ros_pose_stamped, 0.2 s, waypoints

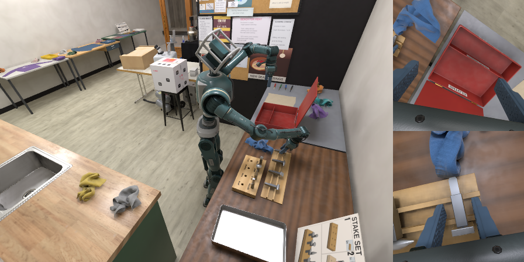R 514 -193 45, -40 14 -91, 33 94 0, 38. L 402 107 428, 0 0 -100, 0 100 0, 110. Base. Camera 121 -1238 1005, -16 78 -61, 99 14 -7
right_pose: {position: {x: 0.5144, y: -0.1929, z: 0.0448}, orientation: {x: -0.164, y: -0.962, z: -0.037, w: 0.214}}
right_gripper: {position: 0.0377}
left_pose: {position: {x: 0.4023, y: 0.1073, z: 0.4278}, orientation: {x: 0.000, y: 1.000, z: 0.000, w: 0.000}}
left_gripper: {position: 0.1100}
base: {forward: 0.0000, left: 0.0000, turn_left: 0.000}

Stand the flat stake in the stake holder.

right_pose: {position: {x: 0.5143, y: -0.1928, z: 0.0353}, orientation: {x: -0.164, y: -0.962, z: -0.037, w: 0.213}}
left_pose: {position: {x: 0.4024, y: 0.1072, z: 0.4278}, orientation: {x: 0.000, y: 1.000, z: 0.000, w: 0.000}}
